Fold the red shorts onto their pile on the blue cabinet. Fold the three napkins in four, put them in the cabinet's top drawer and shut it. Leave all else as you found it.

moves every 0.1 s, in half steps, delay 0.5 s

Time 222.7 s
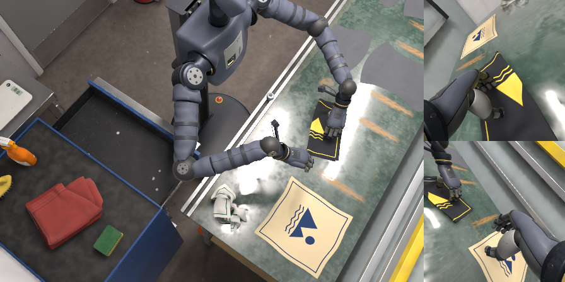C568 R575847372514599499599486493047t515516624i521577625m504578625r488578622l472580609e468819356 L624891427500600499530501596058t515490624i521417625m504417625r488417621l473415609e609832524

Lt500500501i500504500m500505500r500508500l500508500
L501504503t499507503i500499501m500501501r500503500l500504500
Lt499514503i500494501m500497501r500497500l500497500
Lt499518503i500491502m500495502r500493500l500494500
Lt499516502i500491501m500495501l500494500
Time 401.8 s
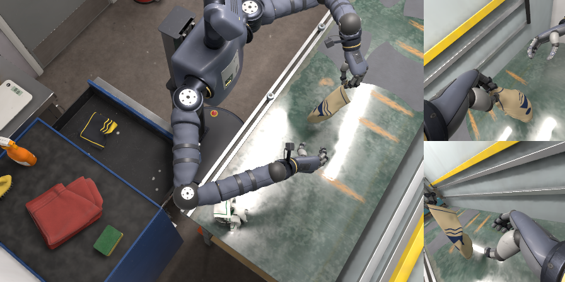C568 R587825378530554579594497466052t515514624i521580625m504580625r487581622l472583610e473798326 L616801432488598486448505586000t516454621i522442625m504444624r488447622l473445609e607790532

R517500500502490501500 L501500498499530502500
R515500501503490499500 L501500498499530502500
R515500501504492499500 L501500498500530500500
R515500501504492501500 L499498497500530500500
R517500500504490501500 L498498499500530500500
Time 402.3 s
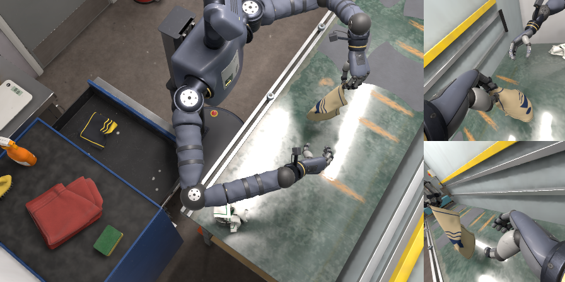C568 R591825378523552582597496475052t515514624i521580625m504580625r487581622l472583610e478803327 L616801432485598491475505597000t516454621i522442625m504444624r488447622l473445609e608792530

R517502500504490501500 L498500499500532500500
R516502502504492499500 L500502500500530500500
R515500501504492499500 L501500498500530500500e506496472
R515500501504492501500 L501498498500530500500
R516502503504492501500 L499500497500530500500
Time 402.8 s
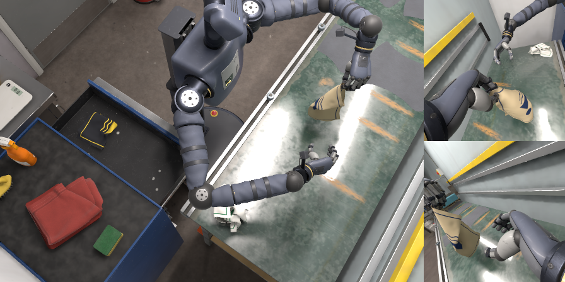C568 R595825378516549586599497484052t515514624i521580625m504580625r487581622l472583610e485807328 L616801432482598495503506600000t516454621i522442625m504444624r488447622l473445609e609794524

R516504503506490502500 L498502499501530498500
R516502502506490502500 L498500499501530498500
R516502502504492499500 L499498497502530501500
R516502503504492499500 L499498497502530501500
R516500503504492501500 L499500497500530500500
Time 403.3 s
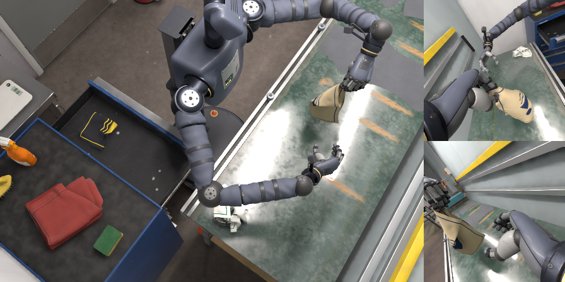C568 R599825378508546588600499492052t515514624i521580625m504580625r487581622l472583610e492810331 L616801432482598500532506595000t516454621i522442625m504444624r488447622l473445609e611794517

R516500503504490501500 L498500499500530500500
R516502503504490501500 L500500500500530500500e502486469
R516504503504492501500 L501500498500528500500
R514502503504494499500 L499498497500524500500
R509500503503494499500 L498498499500520500500e498474489
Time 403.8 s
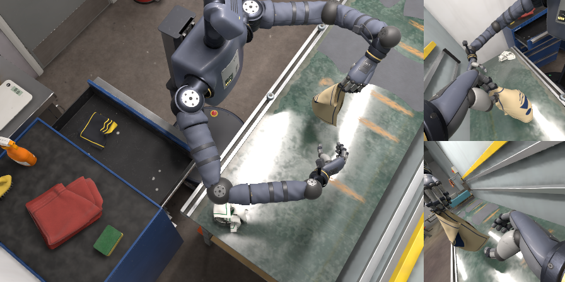C568 R603826379500542591600499500052t515514624i521580625m504580625r487581622l472583610e500812334 L615801431482598505555505584000t516454621i522442625m504444624r488447622l473445609e612793508

R506502502502496501500 L497500501500514500500
L499500502
L500502500500502500500
hold
hold
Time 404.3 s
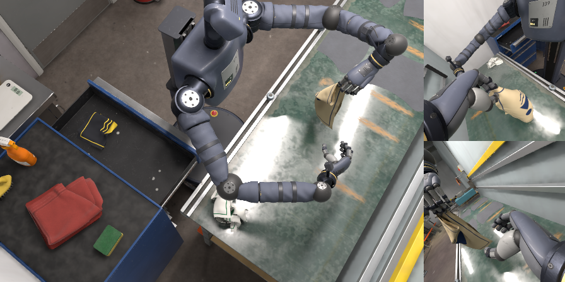C568 R607826380492539592600500508052t515514624i521580625m504580625r487581622l472583610e508814338 L615801431484598510575506566000t516454621i522442625m504444624r488447622l473445609e612791500

hold
L499498502
hold
hold
hold
